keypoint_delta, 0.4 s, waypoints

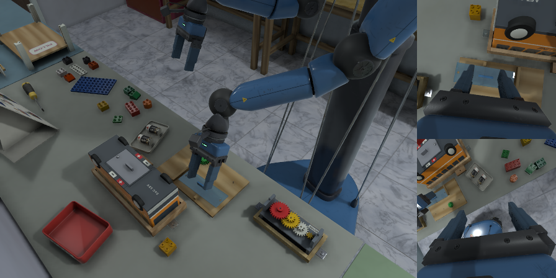R -103 549 855, -32 90 -28, -46 12 88, 94. L -51 709 512, -31 84 -44, -71 11 70, 54. Base. Camera 1568, -3 73 68, 100 4 0

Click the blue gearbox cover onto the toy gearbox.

R500500500 L501519500503499496496500503
